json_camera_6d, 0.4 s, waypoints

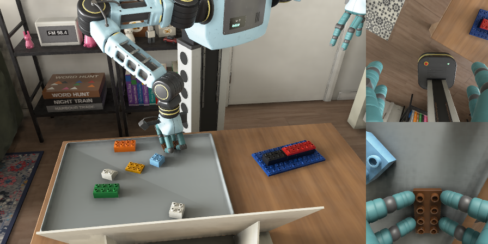R -38 83 1018, 1 81 58, -37 -54 76, 26, tips 19 -20 110, 19 22 110, -19 22 110, -19 -22 110. L 504 -248 973, 1 81 58, -82 34 -46, 112, tips 19 66 131, 19 -66 131, -19 -66 131, -19 66 131. Base. Camera 655, -1 -81 -58
{"right": {"position": [-0.038, 0.083, 1.018], "rotation": [-0.930, 0.219, -0.296, -0.368, -0.539, 0.757], "gripper": 0.026, "thumb": [0.019, -0.020, 0.110], "index": [0.019, 0.022, 0.110], "middle": [-0.019, 0.022, 0.110], "ring": [-0.019, -0.022, 0.110]}, "left": {"position": [0.504, -0.248, 0.973], "rotation": [0.570, 0.472, -0.672, -0.821, 0.339, -0.459], "gripper": 0.112, "thumb": [0.019, 0.066, 0.131], "index": [0.019, -0.066, 0.131], "middle": [-0.019, -0.066, 0.131], "ring": [-0.019, 0.066, 0.131]}, "base": [0.000, 0.000, 0.000]}

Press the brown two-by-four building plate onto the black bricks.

{"right": {"position": [-0.038, 0.082, 1.017], "rotation": [-0.930, 0.219, -0.296, -0.368, -0.539, 0.757], "gripper": 0.005, "thumb": [0.019, -0.017, 0.108], "index": [0.019, 0.017, 0.107], "middle": [-0.019, 0.017, 0.107], "ring": [-0.019, -0.017, 0.107]}, "left": {"position": [0.504, -0.248, 0.973], "rotation": [0.570, 0.472, -0.672, -0.821, 0.340, -0.458], "gripper": 0.112, "thumb": [0.019, 0.066, 0.131], "index": [0.019, -0.066, 0.131], "middle": [-0.019, -0.066, 0.131], "ring": [-0.019, 0.066, 0.131]}, "base": [0.000, 0.000, 0.000]}
